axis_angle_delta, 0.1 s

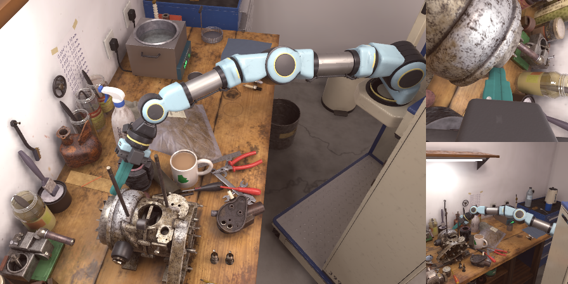R 1045 -320 139, 70 21 -68, 71 -33 62, 0. Camera 1115 254 944, -36 -53 -77, -82 57 -1

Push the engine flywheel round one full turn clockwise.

position: -0.6 -0.5 -1.2; rotation: -0.49 0.76 0.43 2.5
